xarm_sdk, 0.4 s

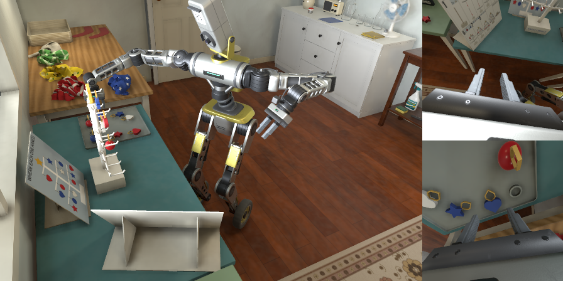R 284 -701 88, -18 -18 -97, 72 -69 -1, 62. L 321 364 317, 59 -37 -72, -58 -81 -5, 36. Base. Camera 1339 730 1026, -70 -42 -58, -53 85 2
right.set_servo_cartesian([283.8, -701.0, 88.0, -179.6, 15.1, 46.3])
right.set_gripper_position(483)
left.set_servo_cartesian([320.9, 364.3, 316.9, -176.0, -44.1, -38.2])
left.set_gripper_position(277)
base.move(0.0, 0.0, 0.0)

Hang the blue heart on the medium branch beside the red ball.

right.set_servo_cartesian([278.9, -706.1, 63.6, -179.6, 15.1, 48.3])
